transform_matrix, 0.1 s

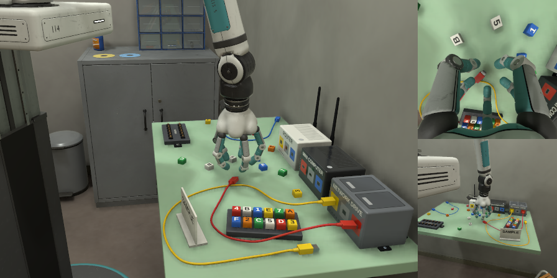R 540 104 51, 4 12 -99, 91 -42 -2, 54, tips 0 -35 147, 33 -10 146, 21 28 146, -20 28 146, -33 -11 146. Base. Camera 658 -753 472, -20 90 -39, 97 23 1
matrix: 0.417 0.908 0.036 0.540 0.901 -0.418 0.116 0.104 0.121 -0.016 -0.993 0.051; gripper: 0.054; thumb: 0.000 -0.035 0.147; index: 0.033 -0.010 0.146; middle: 0.021 0.028 0.146; ring: -0.020 0.028 0.146; little: -0.033 -0.011 0.146
base: 0.000 0.000 0.000

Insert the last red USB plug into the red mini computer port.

matrix: 0.431 0.902 0.023 0.539 0.894 -0.430 0.130 0.104 0.128 -0.035 -0.991 0.048; index: 0.033 -0.011 0.146; middle: 0.021 0.029 0.146; little: -0.032 -0.011 0.146
